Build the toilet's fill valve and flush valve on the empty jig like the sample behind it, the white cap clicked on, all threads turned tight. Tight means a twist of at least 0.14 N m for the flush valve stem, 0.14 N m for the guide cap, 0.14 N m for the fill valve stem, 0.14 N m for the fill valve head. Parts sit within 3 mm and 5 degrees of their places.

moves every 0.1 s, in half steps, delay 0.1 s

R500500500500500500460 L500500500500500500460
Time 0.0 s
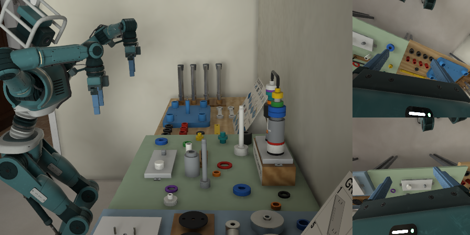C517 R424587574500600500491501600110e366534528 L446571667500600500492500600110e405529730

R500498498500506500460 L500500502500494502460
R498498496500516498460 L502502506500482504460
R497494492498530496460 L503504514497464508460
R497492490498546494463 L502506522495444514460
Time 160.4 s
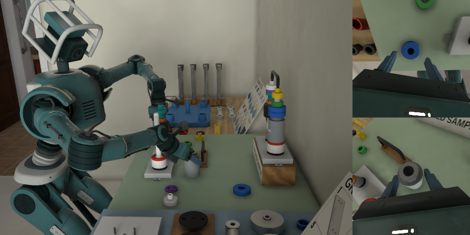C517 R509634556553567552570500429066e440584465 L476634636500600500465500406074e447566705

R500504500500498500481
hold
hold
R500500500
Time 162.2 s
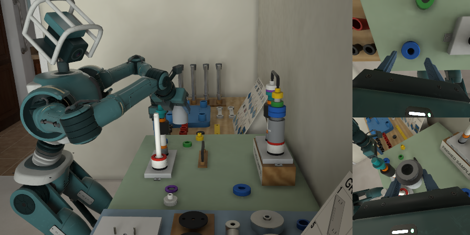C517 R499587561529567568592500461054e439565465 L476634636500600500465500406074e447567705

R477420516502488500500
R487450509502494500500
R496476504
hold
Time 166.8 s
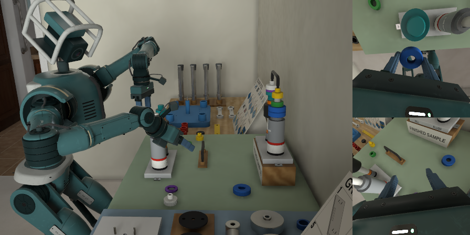C517 R505611533558564550565501424075e418576453 L464600593501600500461501408056e467540669

R612556456498556500500e576516534 L535432410498520500500
R609560462498550502500e581526542 L542440419498526500500
R603560466496544504500e581524548 L537458441500522500500
R595556469496536504500 L527476462500516498500
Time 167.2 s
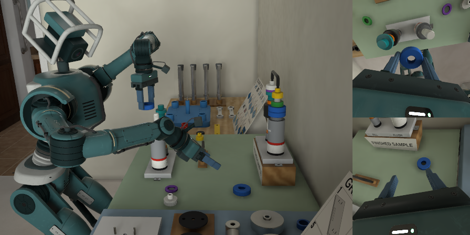C517 R528622523573565524529502404075e433580460 L470586574499600501449500414056e469535650

R570540477496526502500 L513490483498508498500
R545526485498516502500
R522512496498508502500
R506504500
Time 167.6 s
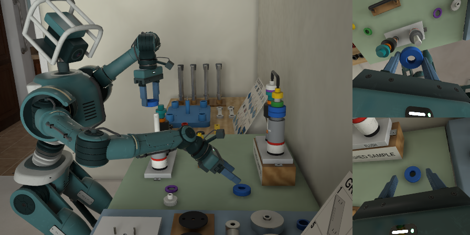C517 R543631518574566508510500401075e444584468 L473582569500600500442500418056e469535644

hold
hold
hold
R510508503500500500493 L511502487
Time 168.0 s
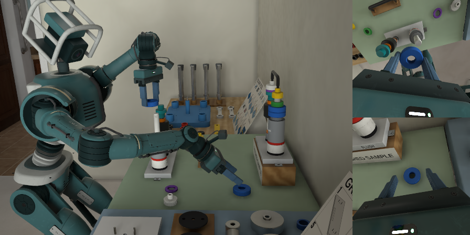C517 R545632518574567506508500400075e445584469 L473582569500600500442500418056e469535644

R520518503 L520504473
R524538504 L523514466
R520550503 L520524467
R510546503 L514528479
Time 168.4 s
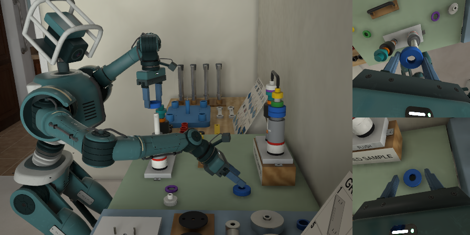C517 R548636518574567506508500400068e447586471 L476584564500600500443500418056e470536639

R504532502 L505530492
R500518502 L500540500
R500506500500500498481 L500552502
L500568500
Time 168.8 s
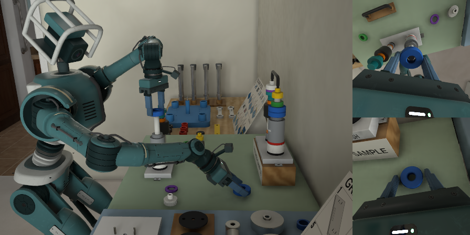C517 R550643519574567506508500400068e449590473 L478591561500600500442500418056e472539637

L500578500
L500564500
L500540500
L500518500
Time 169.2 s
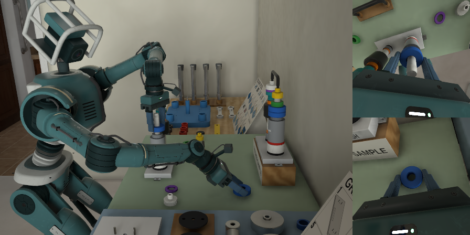C517 R550643519574566506508500400056e448590473 L478605562500600500443500418056e475546637

L498506500500500500518
L500502500
hold
hold
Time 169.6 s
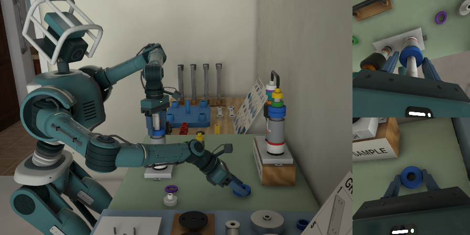C517 R550643518574566506508500400056e448590473 L478608561500600500443500418068e475547637

hold
hold
R500486502 L500482500
R498472502500498500500e500480496 L500458500
R485460509500490500500 L500424504500496500500
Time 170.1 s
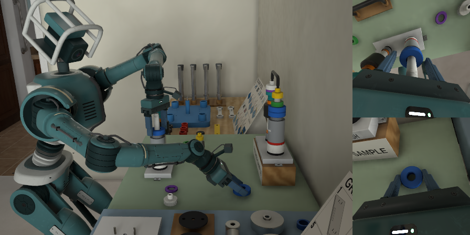C517 R550642519574567506508500400056e448590473 L478606561500600500443500418074e475546637

R468454520500480500500 L503400510500492498500
R447440532500472500500 L512402525502484498500
R433426541502466500500 L523422544502478500500
R422418546502462502500 L537464573502472502500
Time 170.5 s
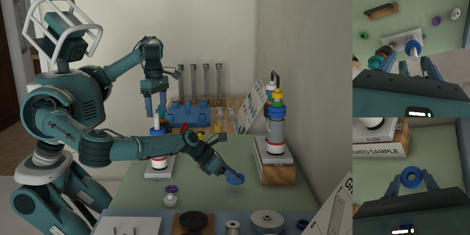C517 R543632522573566515521499402056e444584468 L479588564501600500448501415074e471538639

R418416548500458502500 L549508594504468504500
R416416548500454500500e454460470 L557538603504468504500e500518582
R416416546502450500500 L555550602502472504482
R414416546502446500500 L549560600500476502500
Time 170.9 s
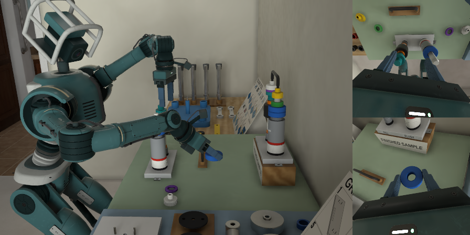C517 R525615532565567536549499413056e434576461 L489587582498600502468501405074e470539654

R412414546502442502500 L545572598500480502500
R412414546502440502500 L539580591500484500500
R412414544502440500500 L532586587500488498500
R414416544502444500500 L526596580500490496500
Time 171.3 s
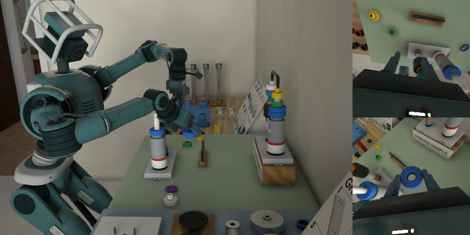C517 R509599540548567556576500435056e428571457 L498599600497600501482500402056e469547671

R421424538500450500500 L525602574500492496500e486546553
R442442530500464500500 L521602564500494498500e487542543
R463462517502478500500 L516596555500496498500
R483482509502490500500 L511574539500496498500
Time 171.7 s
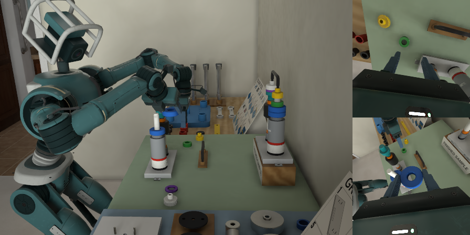C517 R490582548523567571595500470056e428569458 L504622619499600501489500401056e466558683

L508548525
L505522510
R500500500
L500500500
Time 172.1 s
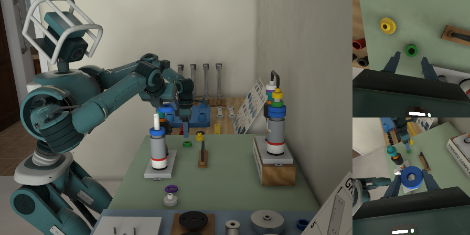C517 R488580549520567572597500474056e428568458 L506634625499600500491500400056e465563686

hold
hold
R491500511 L500510500500500500494
R480502527 L502524500
R469502544e508486507 L502540500
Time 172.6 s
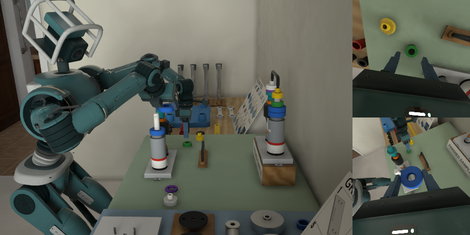C517 R488580550520566572597500474056e429568458 L506634625500600500491500400056e466563686

R464506553e513482511 L502548498498500498500
R462512555 L500544500
R466520548 L500532500500500500500
R478524528 L500516500
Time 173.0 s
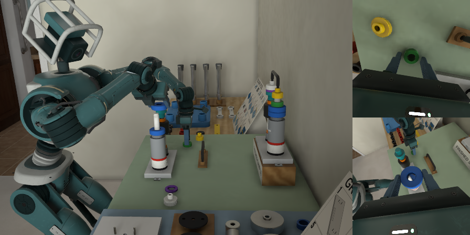C517 R480582560520567572596500474056e431566459 L506644625500600500491500400050e467567686

R493528510 L500504500500500500481
R500532500 L500500500
R500540498
R500554498
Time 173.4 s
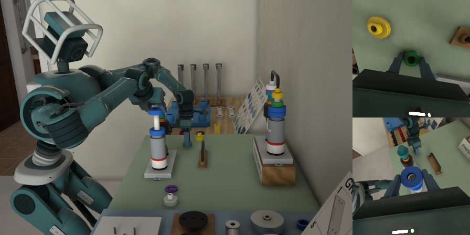C517 R477586564520566572597500474056e431567460 L506646625500600500491500400043e467568685

R500566500498500500500
R500558500 L500500500500500500492
R498538500
R500518498
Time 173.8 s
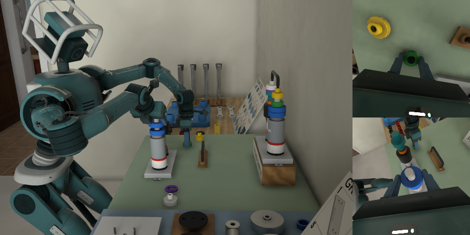C517 R477599564520567572597500474056e431572459 L506646625500600500491500400039e467568685

R500506498500500502518
hold
hold
hold
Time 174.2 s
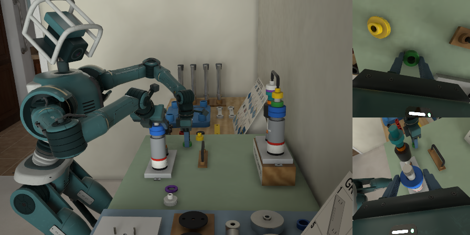C517 R477602564519567572597500474061e431573459 L506646625500600500491500400039e467568686

hold
hold
R498484494 L500486500
R497470488 L500470496500502500500
